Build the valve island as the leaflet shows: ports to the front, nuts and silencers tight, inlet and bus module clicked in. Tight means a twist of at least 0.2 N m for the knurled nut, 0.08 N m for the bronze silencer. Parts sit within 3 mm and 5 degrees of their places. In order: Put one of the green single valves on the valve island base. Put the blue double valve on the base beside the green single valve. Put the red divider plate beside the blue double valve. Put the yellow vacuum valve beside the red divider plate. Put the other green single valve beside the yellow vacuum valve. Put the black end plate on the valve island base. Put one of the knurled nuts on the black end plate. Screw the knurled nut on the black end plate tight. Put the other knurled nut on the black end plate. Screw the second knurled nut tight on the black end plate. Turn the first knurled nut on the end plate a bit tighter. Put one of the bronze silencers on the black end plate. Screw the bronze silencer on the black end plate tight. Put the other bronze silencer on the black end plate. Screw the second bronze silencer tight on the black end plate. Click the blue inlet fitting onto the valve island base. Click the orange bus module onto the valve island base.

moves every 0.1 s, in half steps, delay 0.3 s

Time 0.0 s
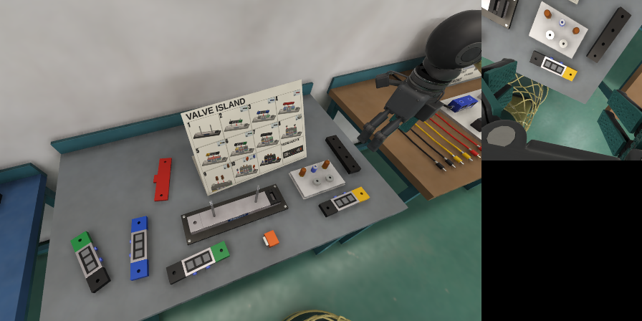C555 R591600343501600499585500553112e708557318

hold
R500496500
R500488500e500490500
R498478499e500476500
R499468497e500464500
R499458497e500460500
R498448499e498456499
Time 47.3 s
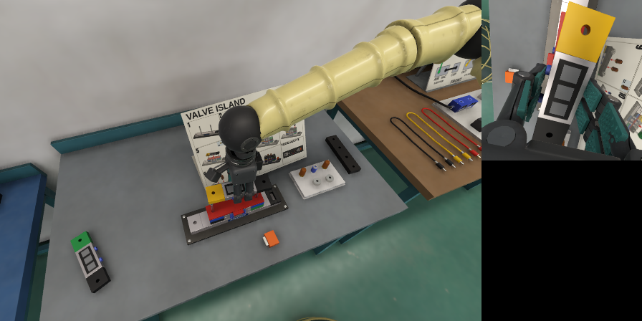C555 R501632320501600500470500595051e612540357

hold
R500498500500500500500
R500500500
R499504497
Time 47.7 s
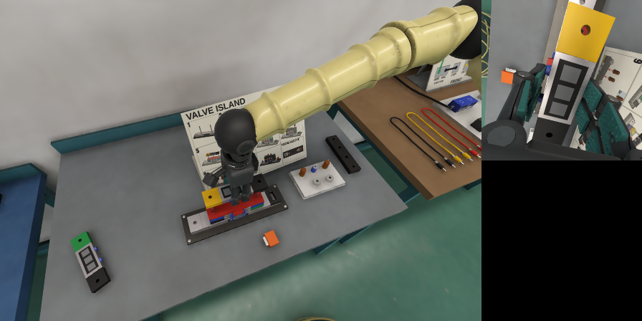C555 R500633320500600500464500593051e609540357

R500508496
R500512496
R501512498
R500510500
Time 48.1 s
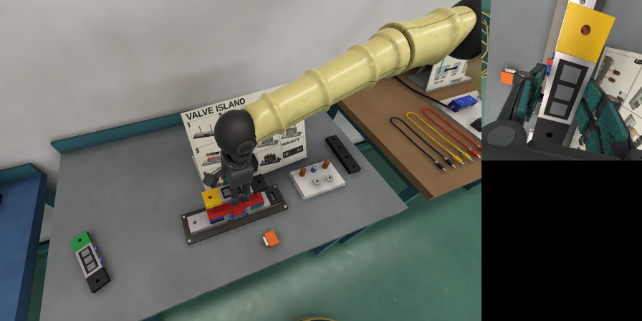C555 R500634320500600500464500593051e609540357

R500508500
hold
hold
hold
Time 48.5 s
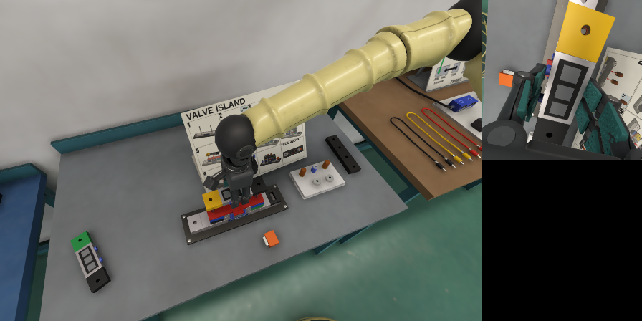C555 R500637319500600500464500593051e608541357

R499520497e492518502
R498546499
R500562500
R500562500
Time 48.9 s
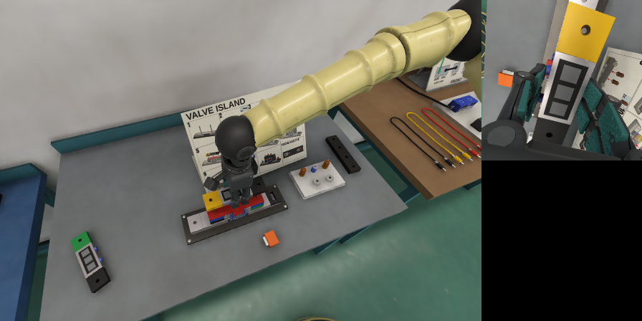C555 R500637319500600500464500593051e608541357

R500546500500500500500
R500526500
R498508499e499510502
hold
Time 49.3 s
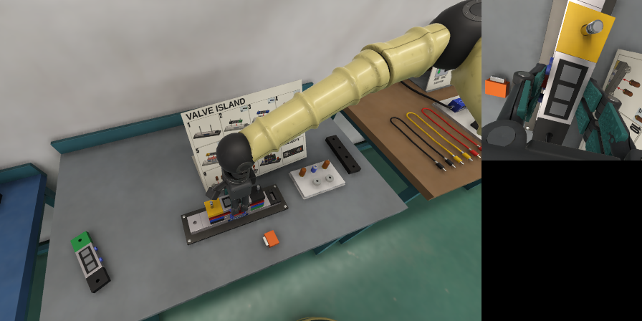C555 R500651319500600500464500593051e605546358

hold
hold
R501502498499500502522
hold
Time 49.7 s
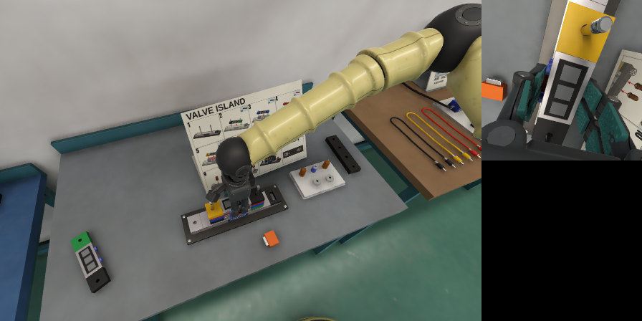C555 R500653319501600500464500593051e604548358

hold
R500500500
hold
hold
R489480494500494500500
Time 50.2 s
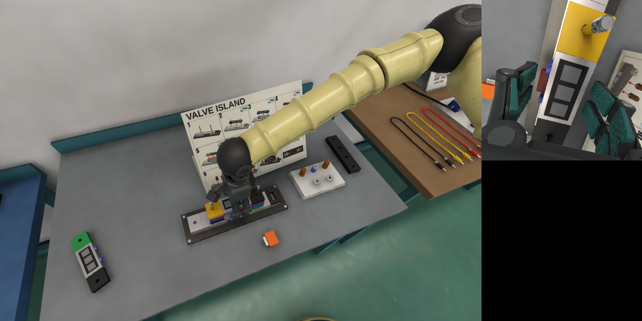C555 R500653319501600499464501593073e604548358

R474462488500486500506
R440460477503470499500
R407470466503452499500e408490477
R386484459500442500500e388504471
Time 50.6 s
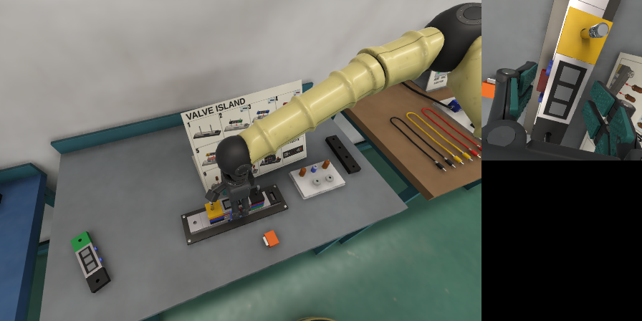C555 R498650319500600499461501592073e604548358

R382500457500440500500e385508465
R382506457502438501500e383516459
R381510456501438503500e390522456
R381510456501438503500e392524451
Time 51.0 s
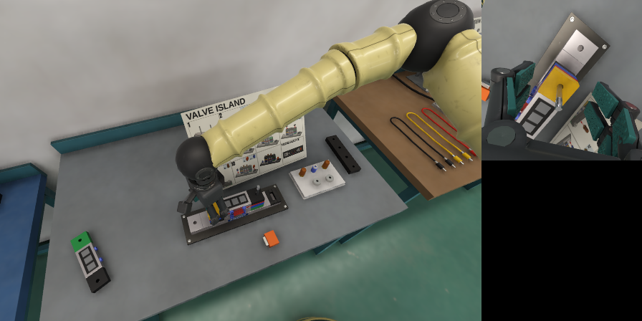C555 R478645312501600500431501572079e587545353

R382510457501438503500e394530447
R380510458501438503500e397532442
R380512458501438503500e400538437
R382512457501438503500e401540431
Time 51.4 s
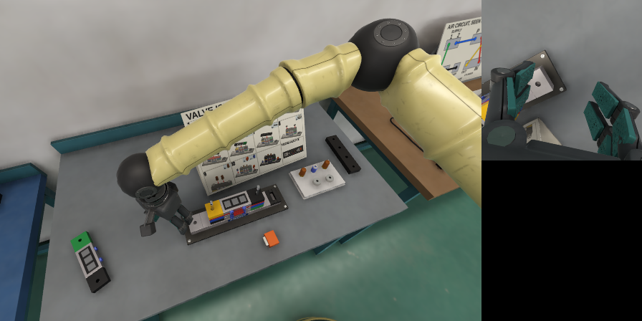C555 R452647302501600500406501533079e562549343

R381512459501440503500e405540423
R381514459501440503500e405544415
R382516457501438503500e408546405
R386522459503440504500e412554398
